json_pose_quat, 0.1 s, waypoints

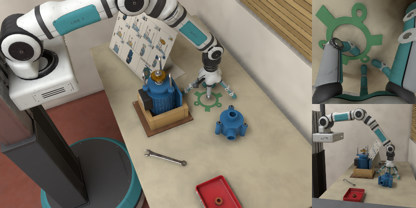R 689 -75 -1, 0 0 -100, 51 86 0, 41, tips 0 -29 132, 113 -37 129, 17 23 132, -17 23 132, -113 -36 129. Base. Camera 230 -786 973, 17 60 -78, 93 -37 -8
{"arm": {"position": [0.689, -0.075, -0.001], "rotation": [0.002, 0.262, 0.965, -0.001], "gripper": 0.041, "thumb": [0.000, -0.029, 0.132], "index": [0.113, -0.037, 0.129], "middle": [0.017, 0.023, 0.132], "ring": [-0.017, 0.023, 0.132], "little": [-0.113, -0.036, 0.129]}, "base": [0.000, 0.000, 0.000]}

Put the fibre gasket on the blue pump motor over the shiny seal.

{"arm": {"position": [0.688, -0.074, -0.003], "rotation": [-0.001, 0.265, 0.964, 0.002], "gripper": 0.033, "thumb": [0.000, -0.024, 0.132], "middle": [0.014, 0.020, 0.132], "ring": [-0.014, 0.020, 0.132]}, "base": [0.001, 0.001, -0.001]}
